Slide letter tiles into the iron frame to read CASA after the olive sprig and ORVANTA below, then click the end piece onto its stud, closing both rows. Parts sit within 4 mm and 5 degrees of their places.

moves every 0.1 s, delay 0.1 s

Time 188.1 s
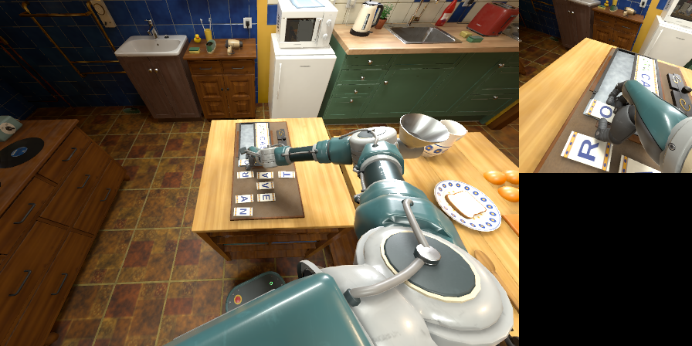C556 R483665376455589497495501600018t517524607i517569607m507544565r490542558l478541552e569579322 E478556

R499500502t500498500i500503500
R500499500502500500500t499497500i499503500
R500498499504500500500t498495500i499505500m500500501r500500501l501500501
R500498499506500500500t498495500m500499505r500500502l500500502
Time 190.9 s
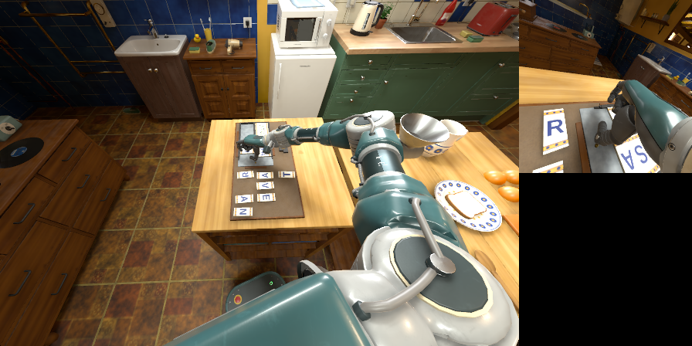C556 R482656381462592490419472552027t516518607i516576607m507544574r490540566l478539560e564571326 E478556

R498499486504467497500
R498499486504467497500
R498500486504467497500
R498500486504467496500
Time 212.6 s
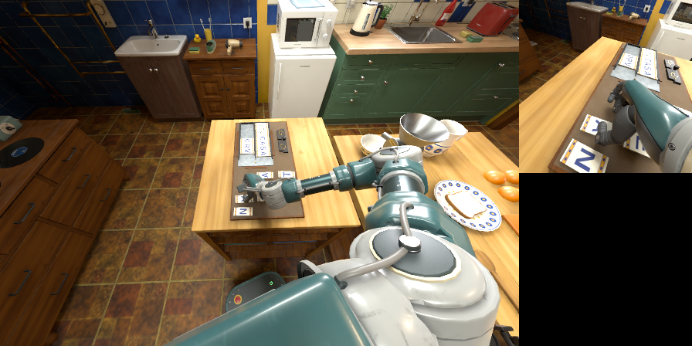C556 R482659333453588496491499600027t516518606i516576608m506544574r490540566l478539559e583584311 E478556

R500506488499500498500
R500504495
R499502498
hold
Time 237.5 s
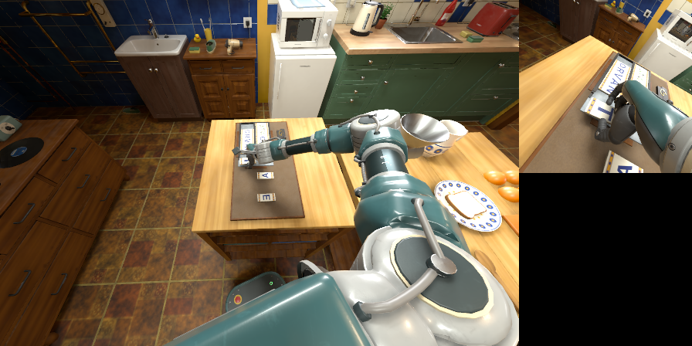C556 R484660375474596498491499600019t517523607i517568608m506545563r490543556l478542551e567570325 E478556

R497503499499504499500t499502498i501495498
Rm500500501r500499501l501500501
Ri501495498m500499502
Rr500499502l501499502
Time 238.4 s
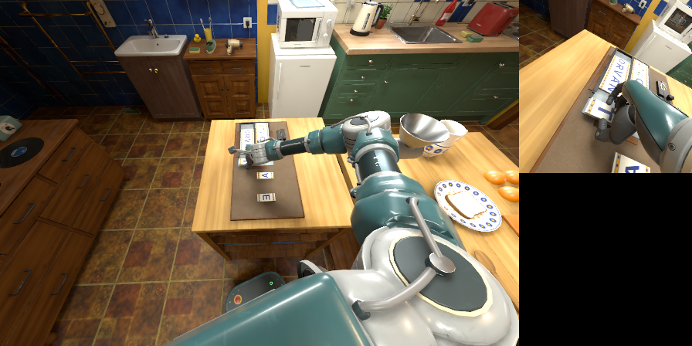C556 R483663376475597498496501600018t517523607i517568608m506544566r490542558l479540553e563572326 E478556

R500508500
R500506499
R500503499
hold
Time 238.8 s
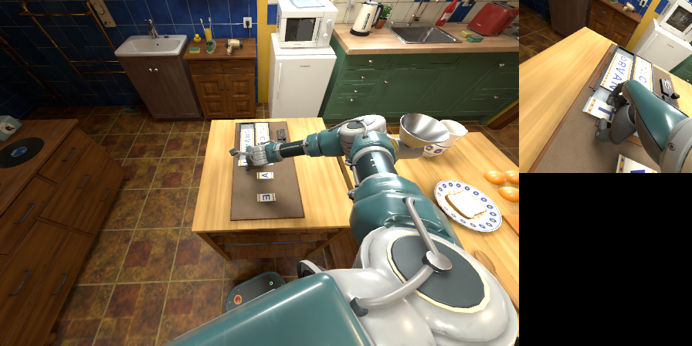C556 R483666376473596498496501600018t517523607i517568608m506544566r490542558l479540553e562574326 E478556

Rt500503499i501494498m500501499r500500499l500501499
Ri501493498m500501498
Ri501494498
R500502500t500501500i500498500m500499500l500499500
R500501501t500499500i500501500m500499502r500500501l500499501
R500501502t500498500i500502500
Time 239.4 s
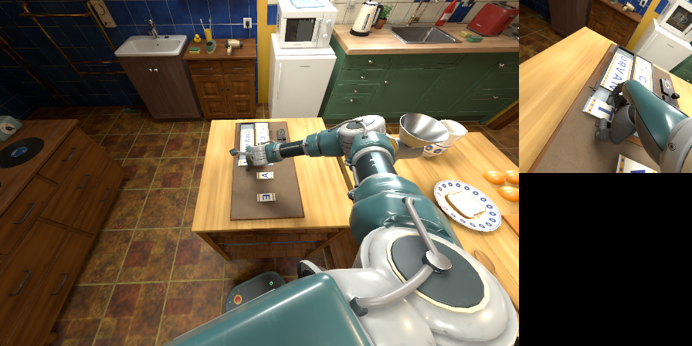C556 R483666377473596498496501600018t517523606i517568608m506545564r490542558l478541552e562574326 E478556

R500501502t500498500i500502500m500500501
R500500501502500500500t499497500i499503500
R500499500504500500500t497495500i499507500m500500501r500500501l501500501
R500499500506500500500t496495501m500500505r500498503l501499502e501502499
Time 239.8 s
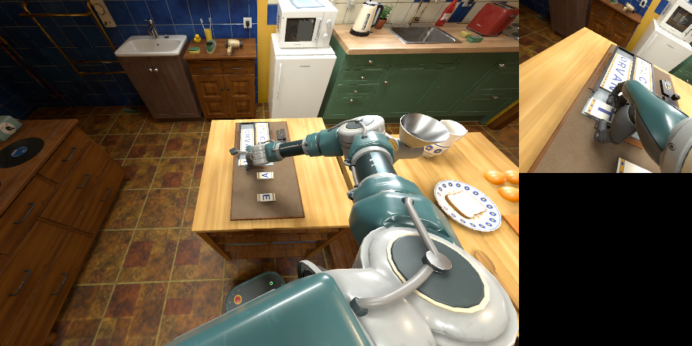C556 R483666378473596499496500600022t517520606i517570608m506544566r490542558l478540553e562574326 E478556

R500498499507500500500t497496501m500500506r500498504l501498503
R500498498507500500500t499497500i500501500m500500506r500498504l501498503
R501498500507500500500m500500504r500499503
R500498504506499500500l500500502
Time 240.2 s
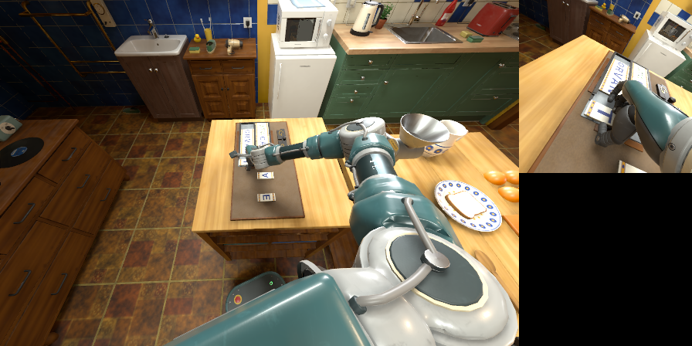C556 R483665378473596507496491600029t515516607i516576608m506544572r490540562l479538556e563576325 E478556

R499498510505499500500r500500502
R498499518504500500500
R498500525t501500500l500500501
R499500528t501500499r500501501l500500501
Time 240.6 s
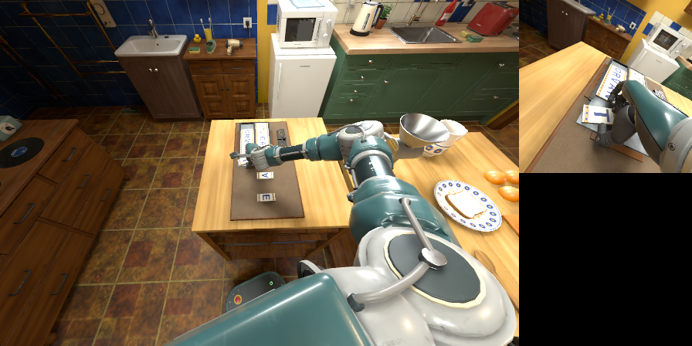C556 R483665382473595513495485599030t515515607i516576608m506544574r490540565l479538558e562577325 E478556

R498501530t502502499e483498506
R497500522l500501501
R497499513t502502499
R498495504
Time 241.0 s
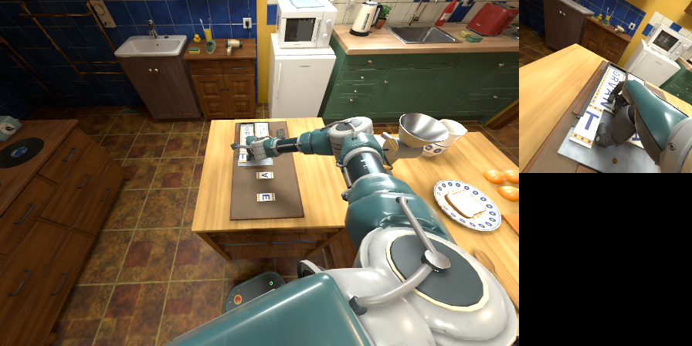C556 R483665395473595514495484599029t515516607i516576608m506544574r490540566l479539559e556576327 E478556

R498490497501498500500
R501485490500491500500
R504483484500483500500
R508488482500476500500t501500500
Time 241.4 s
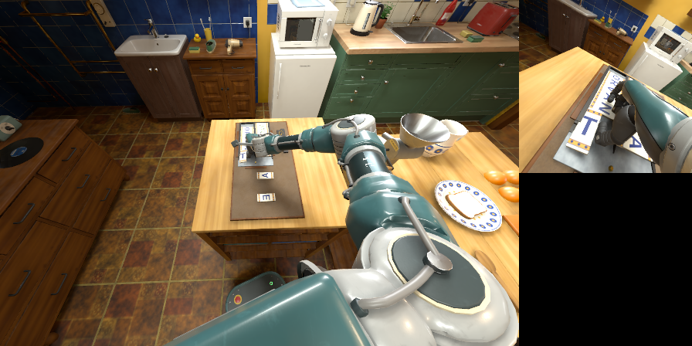C556 R483661394472595512489484598027t516517606i516576608m506544574r490541566l479539559e558574327 E478556

R510494483500470501500t500501500
R510498483500467501500
R510498483500466500500
R509497483500466500500e491481507
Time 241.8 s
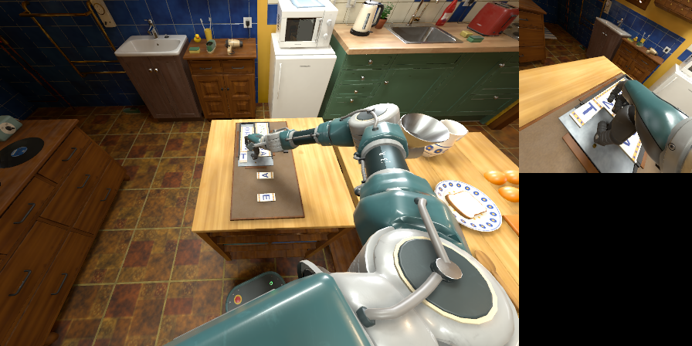C556 R486658388469595502456483588027t517518606i516576608m506544574r490541566l479539559e566566327 E478556

R509497484499466500500e489490505
R509498483499466499500e488500504
R509498484499467499500e489510502
R508499485499467498500e485516502
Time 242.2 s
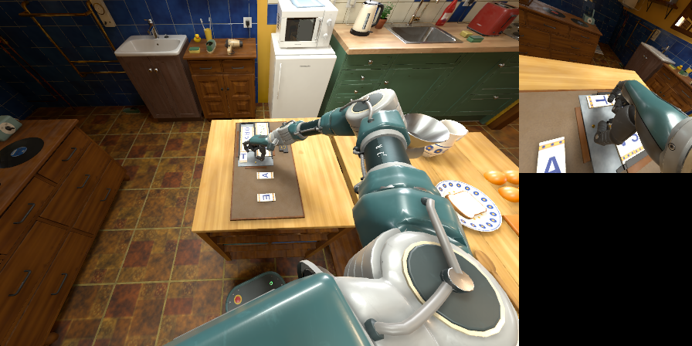C556 R491657380473595485415483550027t517518606i516576608m506544574r490541566l479539559e563561329 E478556

R508500486499466498500e478519502
R506500486499466498500e470518503
R506501485500467497500e464517506
R505500486501467497500
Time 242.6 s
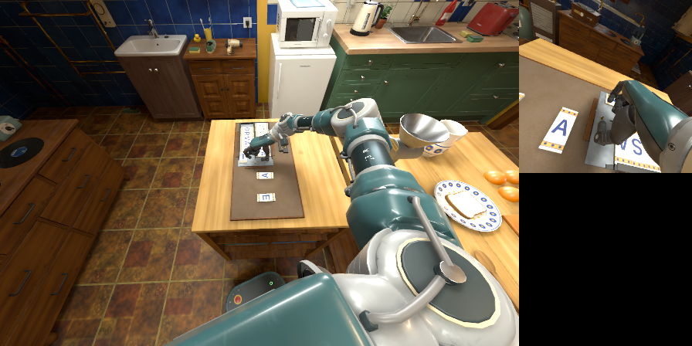C556 R495657374485595473401486503027t517518606i516576608m506544574r490541566l479539559e554567330 E478556

R505500486501466497500
R505500486501466497500
R504500486501467497500
R504500486501467497500
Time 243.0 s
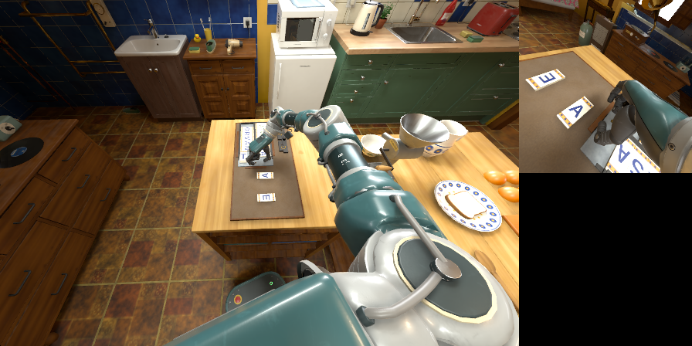C556 R499658369503596472411490455027t517518606i516576608m506544574r490541566l479539559e539573330 E478556

R505501485502466497500
R505501484502466498500
R505500484503467498500e496494502
R506500485503467498500
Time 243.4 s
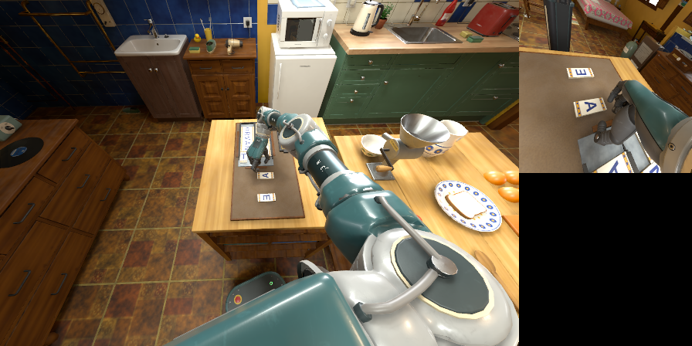C556 R502658364518596479444493418027t517518606i516576608m506544574r490541566l479539559e526576328 E478556

R506499486503468499500
R505501487503471499500
R504501489502476499500e504493502
R502504492501485500500e502502500
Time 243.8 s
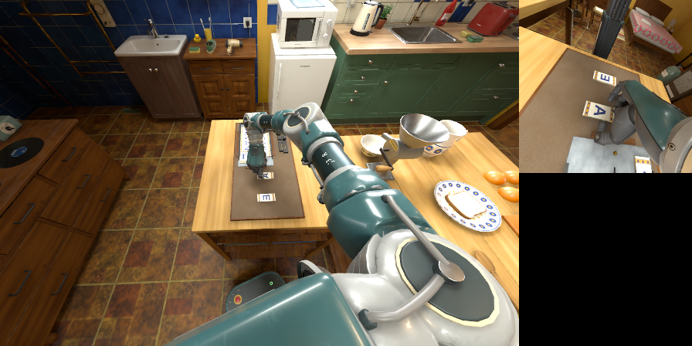C556 R505659360526596495487498401027t517518606i516576608m506544574r490541566l479539559e529569331 E478556

R501506495501492500500
R500504498
R499501498
hold
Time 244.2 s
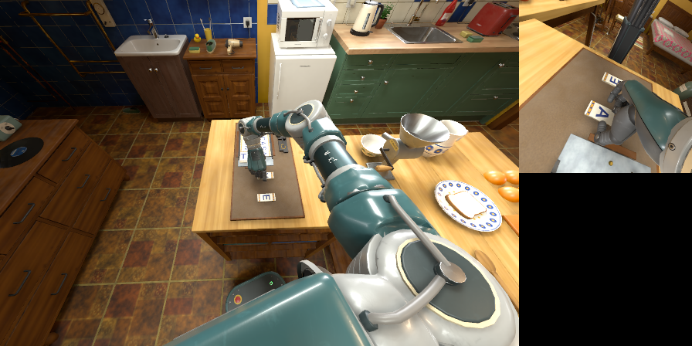C556 R506661358527596500503499400027t517518606i516576608m506544574r490541566l479539559e529569331 E478556

R500499498500500500500
R500500498
R500503497
R500506497
R500509497
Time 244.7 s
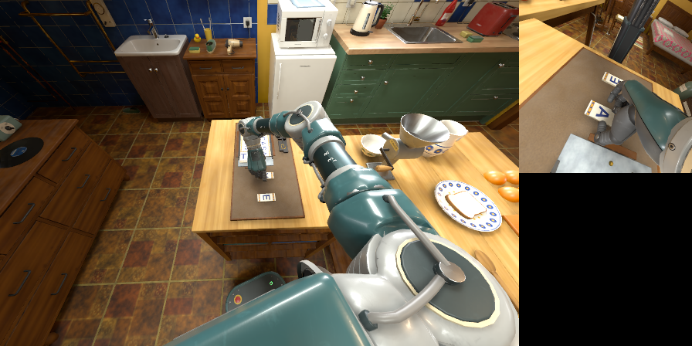C556 R506662358527596500503499400027t517518606i516576608m506544574r490541566l479539559e529570331 E478556

R500511497
R500510497
R500508498
hold
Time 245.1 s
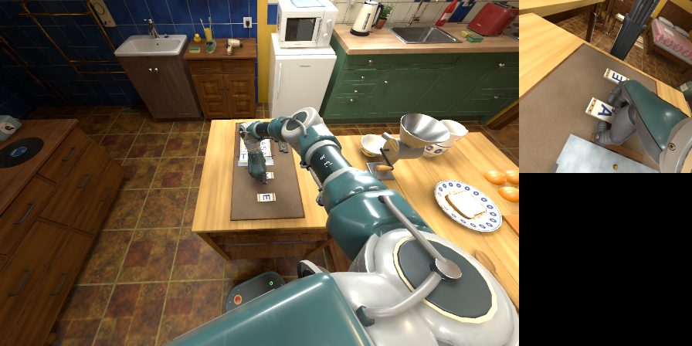C556 R506666357527596500503499400027t517518606i516576608m506544574r490541566l479539559e528573330 E478556

Rt499499500
hold
Ri499499500
Rt500502500i500497500
Rt500504500i500495500
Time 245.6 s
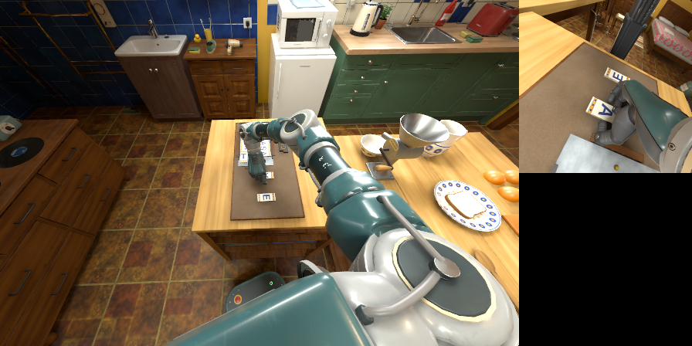C556 R506667358527596500503499400026t517518606i516576607m506544574r490541566l479539559e527574330 E478556

hold
Ri501495500
Rt499503500i500496500
Ri500496500
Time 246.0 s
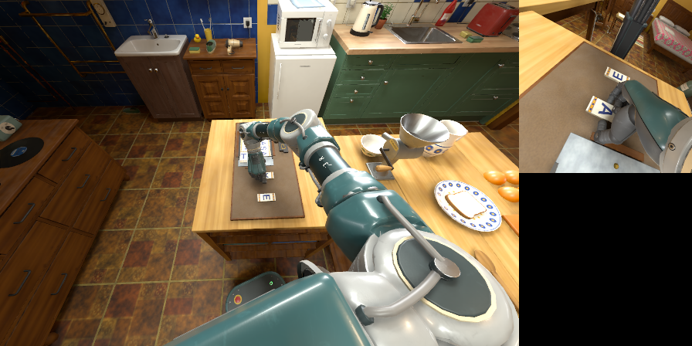C556 R506667358526596500503500400022t518520606i517571607m506544574r490541566l479539559e527574330 E478556

R501502497499501499500t499499501i501496501
Ri501496501
Rt499502500i500499500
Rt499506499i500498499m500500498r500500498l500500498
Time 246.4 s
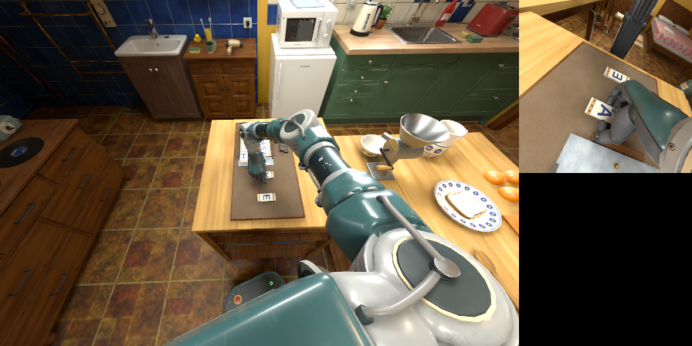C556 R506667358527596500502500400021t517520606i518568608m506544574r490541566l479539559e527574330 E478556

Rt500509498i501495497m500500497r500500497l501500497
Rm500500497
R500502496t500508498i501493497m500500497r500500497l501501497
R500498496m500500497r499500497
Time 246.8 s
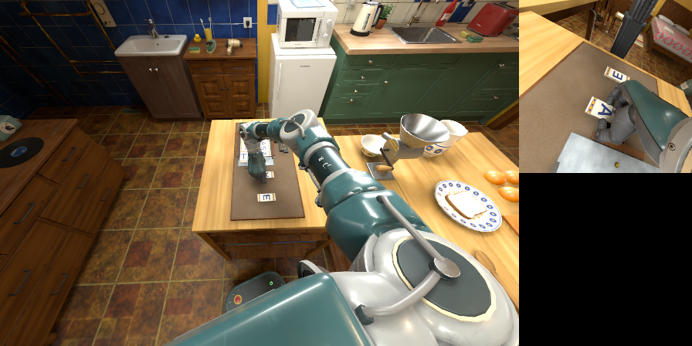C556 R506667358527596500502500400018t518523606i518568607m506544571r491540563l479539557e527574330 E478556

R500493495m500500497l500500498
R500486497t500507498i501493498m500500497r500500497l500500498
R500480499499502500500t500504498i501495499m500500497l500500498
R498481500497511500500t500502499i501497500m500500497r500501497l500501498
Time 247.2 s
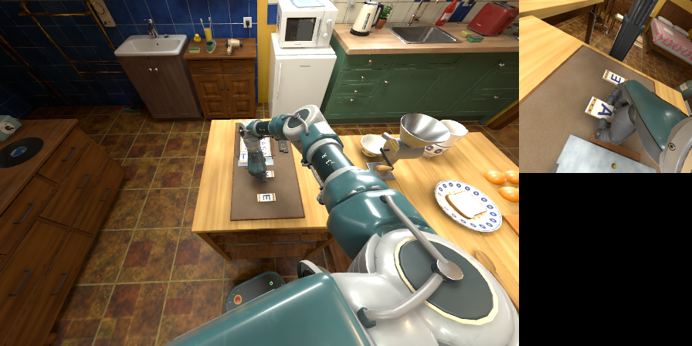C556 R506663358527596499502499400018t517523607i517568607m506544567r490540560l479540554e529572330 E478556

R495486503494521501500m500501498
R495492504492528501500i500496499r499502499
R494495504492532502500m500500501
R494496504492533503500t500503498i500495498m500500501r500501500
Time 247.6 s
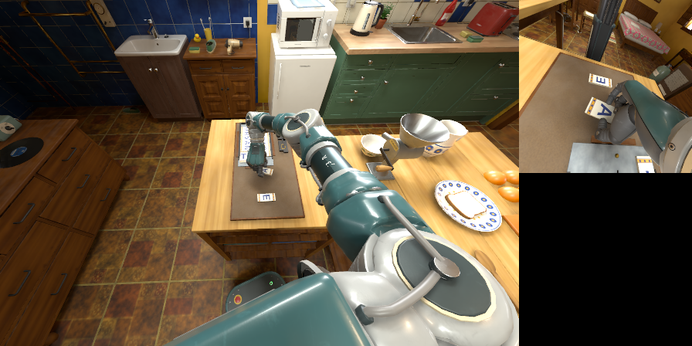C556 R504658359523596482469490405018t517523607i517568608m506545565r490542558l478541552e528574330 E478556

R495496503492532505500t500504498i501494498m500500499r500501499
R495496502493532506500t500505498l500501499e512511496
R496496502494533506500t500504498e544496505
R497495503495533506500t500505498m500500499r500500499
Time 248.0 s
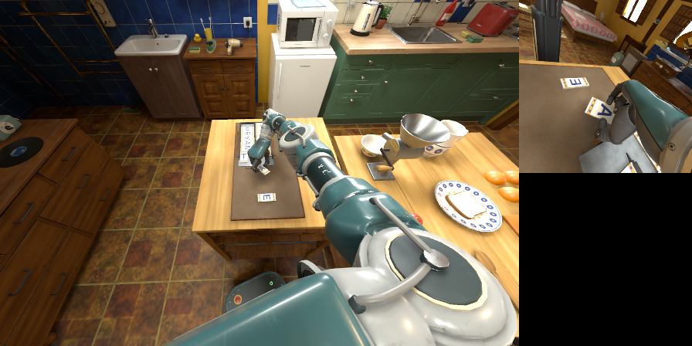C556 R501657361503593464430477433018t517523607i517568608m506545564r490543557l478541552e527582326 E478556

R495495503497533507500t500506497i501493497l500500499
R493495503498533507500i501492497
R493495503499534506500
R493496504500534505500
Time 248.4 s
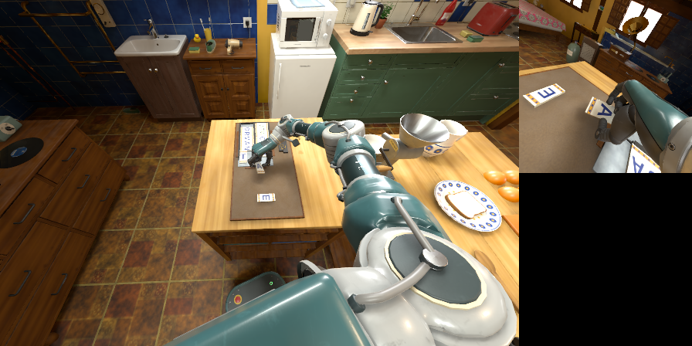C556 R497656363480591463411468469018t517524607i517568608m506545563r490543556l478542551e552578327 E478556

R494497504500534504500
R493498504501534502500
R492499504501535501500
R491499504501535499500
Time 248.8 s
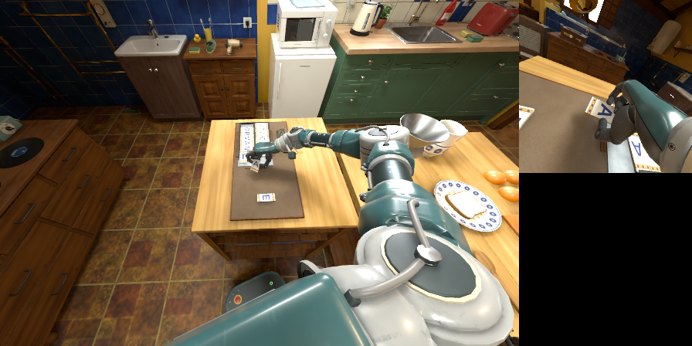C556 R493655366459589481410463522018t517524607i517568608m506545563r490543556l478542551e573576320 E478556

R491500504499534496500
R490501504497533494500
R489502505496533493500
R489503505494532493500e488488512
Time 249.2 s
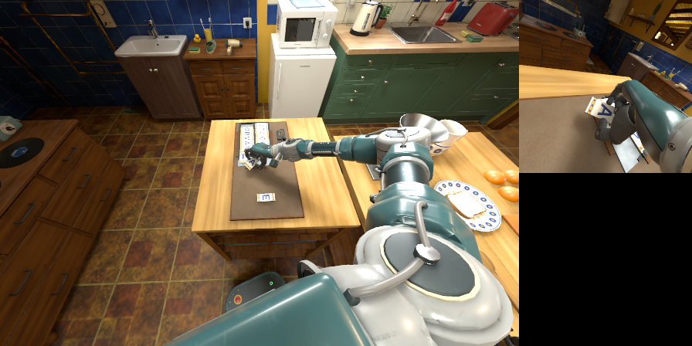C556 R490656370459591497426469560018t517524607i517568607m506545563r490543556l478542551e581574316 E478556

R490504505491531493500e481489515
R491505505489531493500
R490504505488530493500
R491504503489527495500
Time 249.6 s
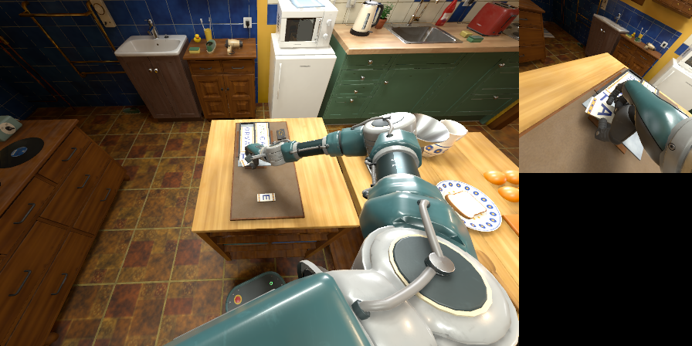C556 R486658373469595502460485591018t517524607i517568607m506545563r490543556l478542551e574569322 E478556

R493504503491522497500
R496504502494515498500
R497504500497508499500t500504498i500496499m500501499r500501499e487500505
R498503499499504499500t500502498i500497499m500501500r500501500l501500501e492499503
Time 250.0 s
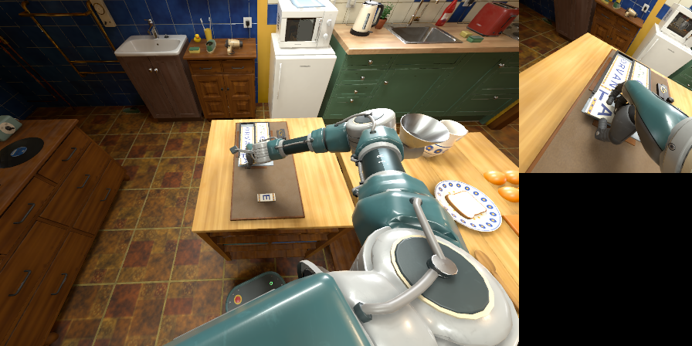C556 R484661375474596498493501600018t517524607i517568607m506545563r490543556l478542551e565570326 E478556

Rm500500501r500500501
Rm500499502r500499502l501499502
R499499498m500499502
hold
R499502500
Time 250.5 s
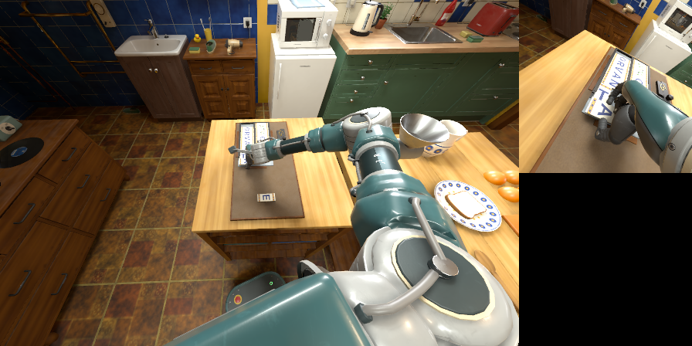C556 R483662375474597498496501600018t517524607i517569608m506544565r490542558l479541552e563570327 E478556

R499505502
R500508502
R500508502
R500508500
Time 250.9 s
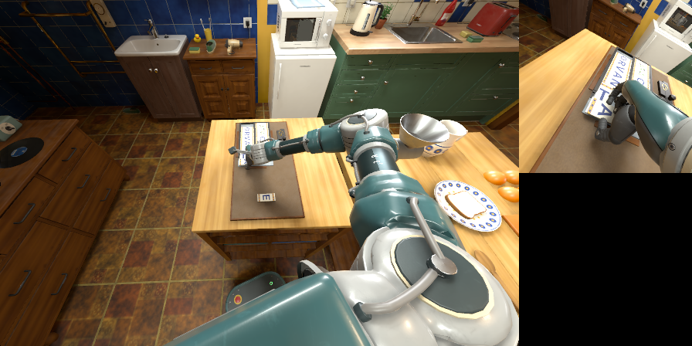C556 R483664376474597498495501600018t517524607i517569608m506544565r490542558l479541553e562571327 E478556

R500508499m500500501r500500501
R500507499t500503499i501496500m500500501r499500500
Rt499504499m500500499r500500499l500501499
R500506499i500495500m500500498r500501498
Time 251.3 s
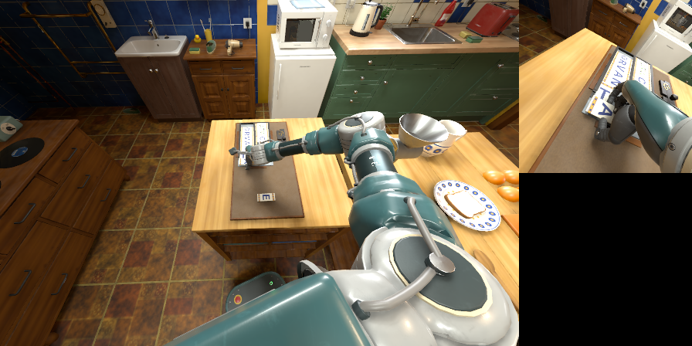C556 R483665377474597498495501600018t518524606i517568606m506544566r490542558l479541553e561572328 E478556

Rt499506498i500494500
Rm500501498l500500499
R500502499r500500499
R500497499
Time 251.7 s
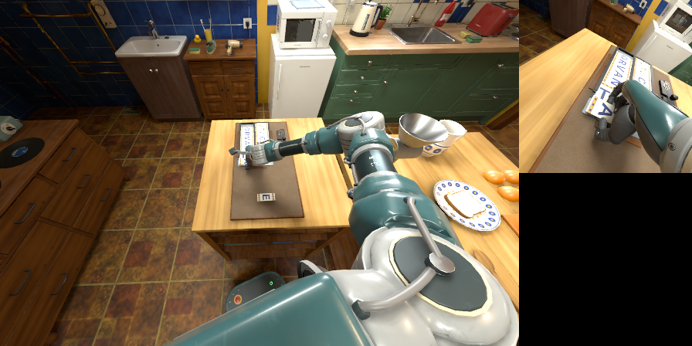C556 R483665378474597498495500600018t518524606i517568606m506545564r490543557l478542552e561572328 E478556

R501488498
R504480494i501493498
R515482481t500504498i501494498e522487495
R527490469t500502498i500496499
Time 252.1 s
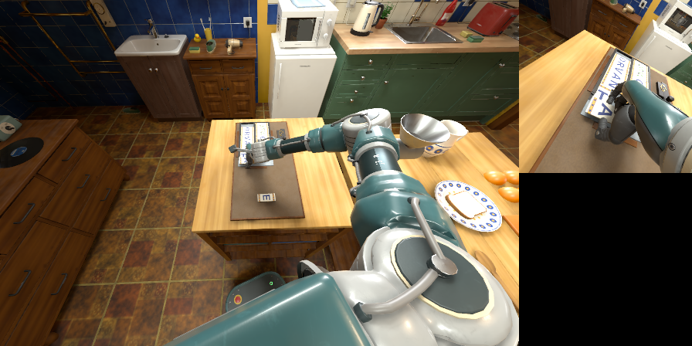C556 R484661376474597498496501600018t517524607i517569608m506545563r490543556l478541551e564570326 E478556

R533497462m500499501r500500501l501500501
R534500461t500503498i501495499
R529503466i501494498e530498482
R523505472t500504498i501493498r500500499e523498485
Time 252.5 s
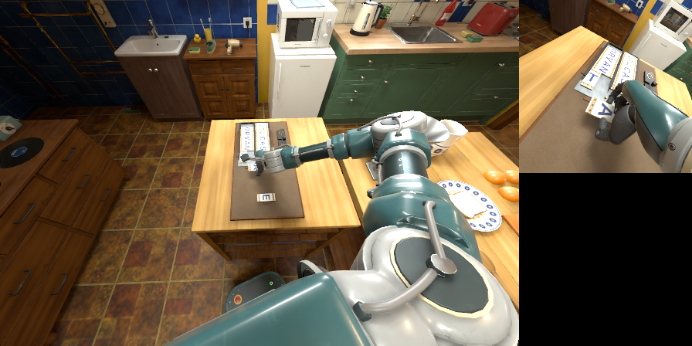C556 R497658362474597498496501600018t517524606i517569608m506545564r490543557l478541552e579568320 E478556

R514508482499499500500i501494498m500501499l500500499e513502490
R506510491t500502499i501496499m500501500e505502496
R501506497m500500501r500500501l500500501
R500502499m500499502
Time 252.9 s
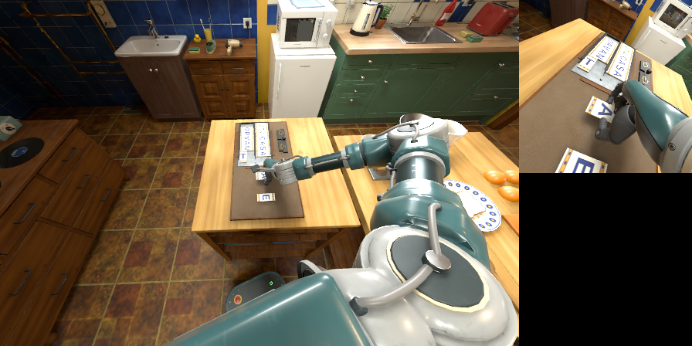C556 R504661354474597497495501600018t517524606i517569608m506545563r490543556l478541551e585568316 E478556

hold
hold
R500502499
R499505499
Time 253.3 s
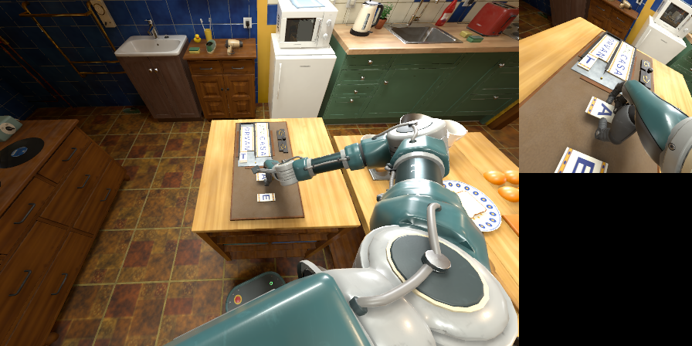C556 R504662354474597497495502600018t517524607i517569608m506544565r490543558l478541552e585568316 E478556

R499508499m500500501r500499501
R499509498
R499508499
R500506499
